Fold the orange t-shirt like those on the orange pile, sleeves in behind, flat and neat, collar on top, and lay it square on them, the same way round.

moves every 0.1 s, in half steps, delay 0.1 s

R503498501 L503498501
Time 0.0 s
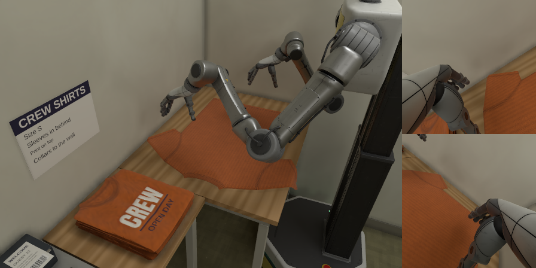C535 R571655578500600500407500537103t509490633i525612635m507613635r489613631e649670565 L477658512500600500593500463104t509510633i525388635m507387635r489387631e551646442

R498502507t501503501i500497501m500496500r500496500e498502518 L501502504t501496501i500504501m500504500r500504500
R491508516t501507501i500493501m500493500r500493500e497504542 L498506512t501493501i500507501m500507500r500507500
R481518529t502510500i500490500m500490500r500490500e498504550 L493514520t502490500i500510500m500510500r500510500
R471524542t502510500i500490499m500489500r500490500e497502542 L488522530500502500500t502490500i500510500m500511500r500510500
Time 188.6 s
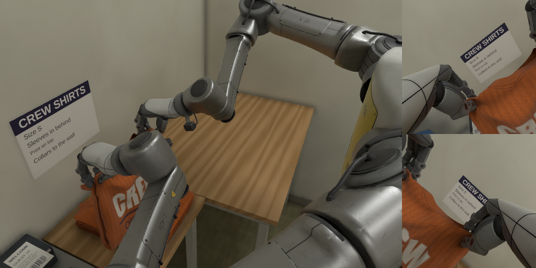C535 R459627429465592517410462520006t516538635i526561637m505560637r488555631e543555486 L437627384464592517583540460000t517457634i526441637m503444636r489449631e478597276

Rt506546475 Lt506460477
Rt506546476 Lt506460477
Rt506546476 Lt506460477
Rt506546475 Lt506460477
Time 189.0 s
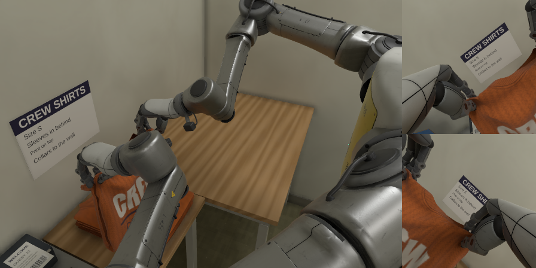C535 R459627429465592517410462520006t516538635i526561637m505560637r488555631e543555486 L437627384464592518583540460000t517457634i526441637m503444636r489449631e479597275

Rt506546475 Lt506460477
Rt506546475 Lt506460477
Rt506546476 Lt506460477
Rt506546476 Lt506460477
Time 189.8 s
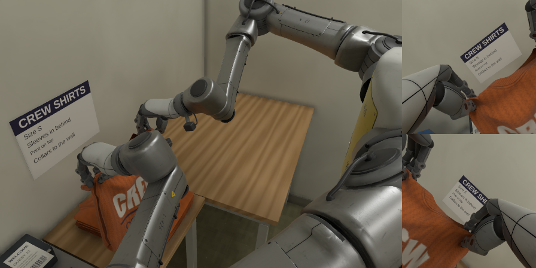C535 R459627429465592517410462520006t516538635i526561637m505560637r488555631e543555486 L437627384464592518583540460000t517457634i526441637m503444636r489449631e479597275

Rt506546476 Lt506460477
Rt506546475 Lt506460477
Rt506546475 Lt506460477
Rt506546475 Lt506460477
Rt506546476 Lt506460477
Rt506546476 Lt506460477
Rt506546475 Lt506460477
Rt506546475 Lt506460477
Rt506546475 Lt506460477
Rt506546476 Lt506460477
Rt506546476 Lt506460477
Rt506546475 Lt506460477
Rt506546475 Lt506460477
Rt506546475 Lt506460477
Rt506546476 Lt506460477
Rt506546476 Lt506460477
Rt506546475 Lt506460477
Rt506546475 Lt506460477
Rt506546475 Lt506460477
Rt506546476 Lt506460477
Rt506546476 Lt506460477
Rt506546475 Lt506460477
Rt506546475 Lt506460477
Rt506546475 Lt506460477
Rt506546476 Lt506460477
Rt506546476 Lt506460477
Rt506546475 Lt506460477
Rt506546475 Lt506460477
R505498502t506546475 L505498502t506460477
R509498505t506546476 L509498505t506460477
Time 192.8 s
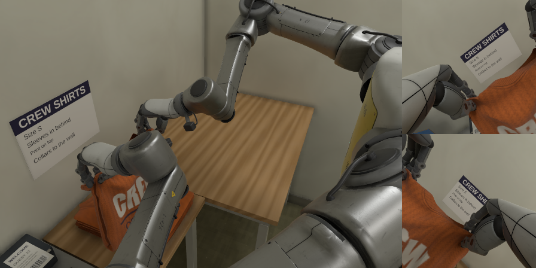C535 R459627429465592517410462520006t516538635i526561637m505560637r488555631e543555486 L437627384464592518583540460000t517457634i526441637m503444636r489449631e479597276

R515498508t506546476 L515498508t506460477
R520498513500498500500t506546475 L523496511t506460477
R526496516t506546475 L529496515500498500500t506460477
R531498518500498500500t506546475 L534498519t506460477
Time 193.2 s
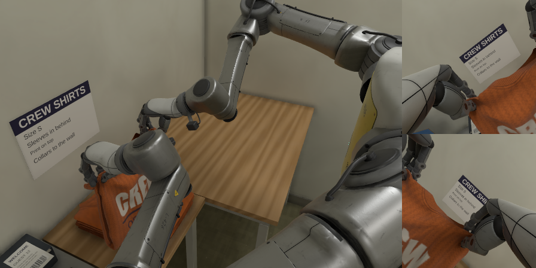C535 R462627431465592517410462519006t516538635i526561637m505560637r488555631e545555489 L440627385464592518583540460000t517457634i526441637m503444636r489449631e478599278

R534498519t506546476 L534498519t506460477
R534498519500498500500t506546476e523496520 L536498518500498500500t506460477
R533500517500498500500t506546475e524496522 L537498516t506460477
R534500515t506546475e523500520 L536498514t506460477
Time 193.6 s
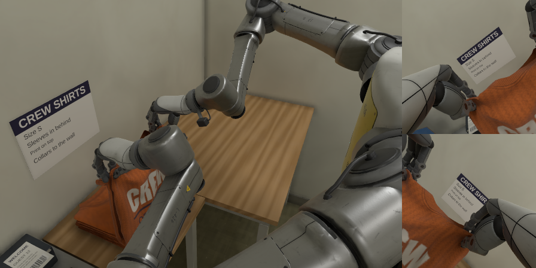C535 R468627435464592516409462518006t516538635i526561637m505560637r488555631e550554494 L446627389464592517583540461000t517457634i526441637m503444636r489449631e477602283

R534500515500498500500t506546475e522500518 L536500514498498501500t506460477
R534500515t506546476 L537500511t506460477
R534500515500498500500t506546476 L537500511499498498500t506460477
R535502512t506546475 L537502511t506460477
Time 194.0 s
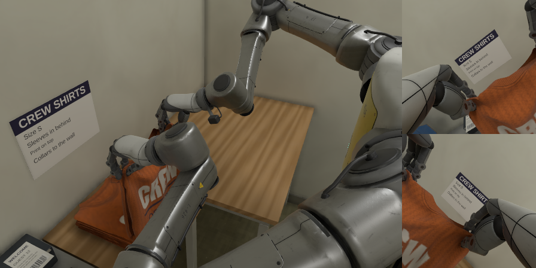C535 R475627438464592516409462517006t516538635i526561637m505560637r488555631e556555498 L454627392464592516583540462000t517457634i526441637m503444636r489449631e476605288

R534502510502498499500t506546475 L536504509500498500500t506460477e496510524
R533506508t506546475 L535506507t506460477
R532510507500498500500t506546476 L534508506t506460477
R529512506500498500500t506546476 L531510505t506460477
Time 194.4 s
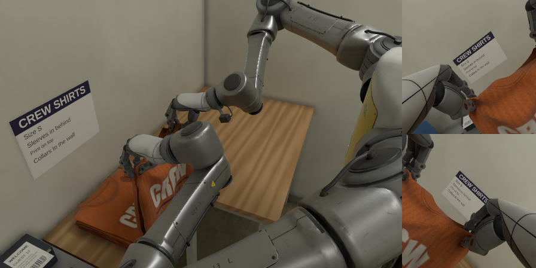C535 R482628440464592516409462516006t516538635i526561637m505560637r488555631e560556501 L461628394464592516584540463000t517457634i526441637m503444636r489449631e476608293

R527508505500498500500t506546475 L529510504500498500500t506460477
R520506504t506546475e509504505 L521506501t506460477
R513504500t506546475e503500501 L513504500t506460477
Rt506546476e501500502 Lt506460477
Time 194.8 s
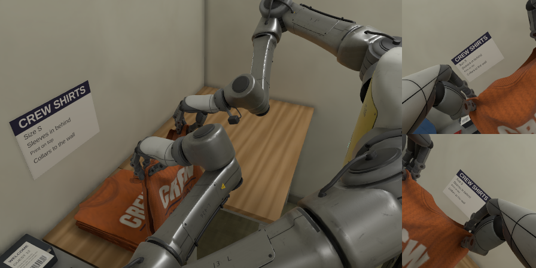C535 R486631441464592515409461516006t516538635i526561637m505560637r488555631e562558503 L466631395464592516584540464000t517457634i526441637m503444636r489449631e477612295

Rt506546476 L504498498t506460477
Rt506546475 Lt506460477
Rt506546475 Lt506460477
Rt506546475 Lt506460477
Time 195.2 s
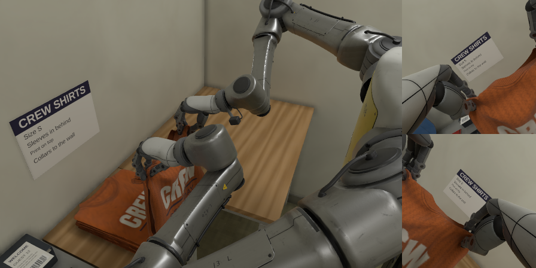C535 R486631441464592515409462516006t516538635i526561637m505560637r488555631e562558503 L466631394464592516584540463000t517457634i526441637m503444636r489449631e477612295

Rt506546476 L502498499t506460477
Rt506546476 L501498497t506460477
R503498496t506546475 Lt506460477
Rt506546475 Lt506460477
Rt506546475 Lt506460477
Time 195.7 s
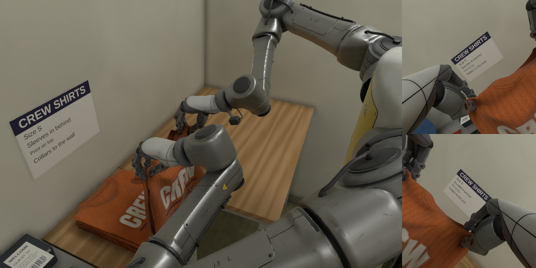C535 R486631441464592515409462516006t516538635i526561637m505560637r488555631e562558503 L466631394464592516584540463000t517457634i526441637m503444636r489449631e477612295

Rt506546476 Lt506460477
Rt506546476 Lt506460477
Rt506546475 Lt506460477
Rt506546475 Lt506460477
Rt506546475 Lt506460477
Rt506546476 Lt506460477
R502500499t506546476 L502502499t506460477
R502506499t506546475 L502506499t506460477
R500510500t506546475 L502510499t506460477
R501514502500498500500t506546475 L500514500t506460477
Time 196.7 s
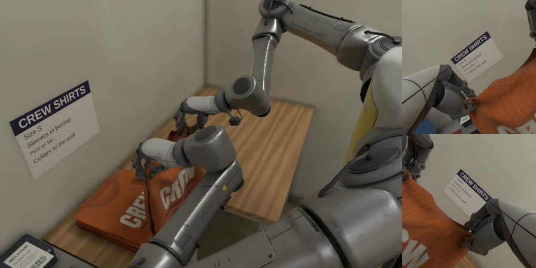C535 R486632441464592515409462516006t516538635i526561637m505560637r488555631e561559503 L466632394464592516584540463000t517457634i526441637m503444636r489449631e477612295

R499516503t506546476 L498518501t506460477
R499520503t506546476e493510495 L496520502t506460477
R495522503t506546475e490510494 L495520503t506460477
R493522504t506546475e494516496 L494522501t506460477
